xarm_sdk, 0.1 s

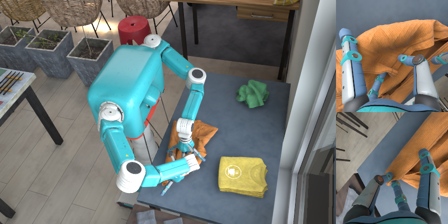R 299 -320 40, -57 0 -82, 82 0 -57, 0, tips 0 -6 125, 75 0 122, 0 5 128, -85 0 117. L 345 -173 25, -1 -15 -99, -1 -99 15, 39, tips 0 26 123, 93 0 112, 0 -26 123, -96 0 108. Base. Camera 697 -1001 1369, -30 60 -74, 94 32 -12
right.set_servo_cartesian([298.7, -320.3, 39.9, -145.1, -0.2, 90.2])
right.set_gripper_position(0)
right.move_thumb(0.0, -6.1, 125.4)
right.move_index(75.2, 0.0, 122.2)
right.move_middle(0.0, 5.3, 127.5)
right.move_ring(-85.2, 0.0, 117.4)
left.set_servo_cartesian([345.2, -173.3, 25.1, 171.5, 0.4, -0.6])
left.set_gripper_position(261)
left.move_thumb(0.0, 25.9, 122.9)
left.move_index(92.8, 0.0, 111.6)
left.move_middle(0.0, -26.3, 123.3)
left.move_ring(-96.0, 0.0, 108.4)
base.move(0.0, 0.0, 0.0)

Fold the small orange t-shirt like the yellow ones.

right.set_servo_cartesian([298.8, -320.2, 39.9, -145.1, -0.1, 90.2])
right.move_thumb(0.0, 29.2, 93.7)
right.move_index(75.1, 0.0, 122.3)
right.move_middle(0.0, -46.0, 75.0)
right.move_ring(-85.0, 0.0, 117.8)
left.set_servo_cartesian([345.5, -170.4, 23.8, 171.4, 0.4, -0.6])
left.set_gripper_position(204)
left.move_thumb(0.0, 22.5, 123.7)
left.move_index(96.2, 0.0, 108.2)
left.move_middle(0.0, -22.0, 123.3)
left.move_ring(-95.8, 0.0, 108.8)
base.move(0.1, 0.0, 0.0)
